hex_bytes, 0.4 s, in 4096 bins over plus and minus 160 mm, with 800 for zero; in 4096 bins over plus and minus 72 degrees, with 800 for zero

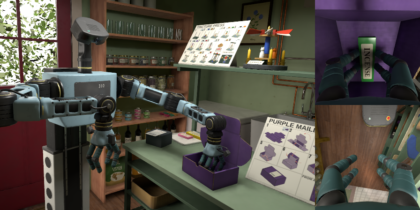R -177 387 859, 0 100 0, 63 0 78, 45, tips 18 -31 132, 19 31 131, -19 31 131, -19 -31 131. L 259 487 1057, -1 100 0, -86 0 -51, 30, tips 19 22 130, 19 -24 131, -19 -23 131, -19 23 131. Base. Camera 518, 1 18 98, 100 -4 0

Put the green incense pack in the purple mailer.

80080080080080080098E8008008008008008008008008008008008007F67FA83B800800800DDC8008158078007E380A8007E180F80082180E800800800
